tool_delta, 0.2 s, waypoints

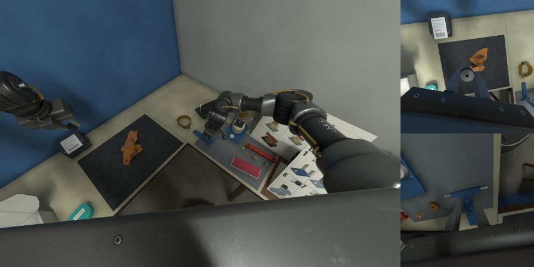R 54 668 435, -14 98 11, -63 0 -78, 30. L -471 385 300, -17 94 30, 87 0 49, 29. Base. Camera 725, 0 83 56, 100 0 0

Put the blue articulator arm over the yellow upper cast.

R499500523500500500500 L500500500500500500494 B500500500
